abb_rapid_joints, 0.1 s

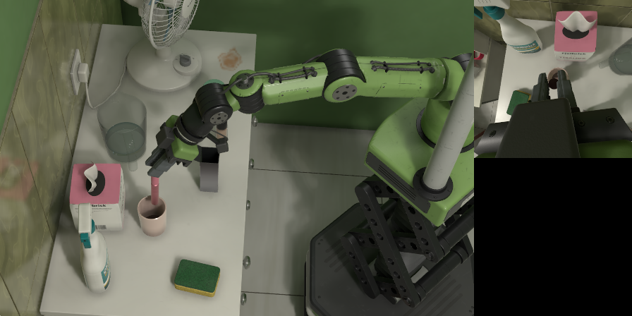R joints -62 66 -3 37 -4 41 3, 350 617 250, 27 51 -81, 89 -46 0, 17. Torso joints 264. Camera -458 1161 1661, 41 -40 -82, -66 -75 3
MoveAbsJ [-62.2,66.1,-3.3,37.1,-4.1,41.0,3.2], vmax, fine, tool0;
g_MoveTo 16.9;
Set_torso [263.9];

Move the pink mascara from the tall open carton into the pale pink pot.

MoveAbsJ [-62.2,66.0,-3.4,37.8,-4.2,40.4,3.2], vmax, fine, tool0;
g_MoveTo 12.1;
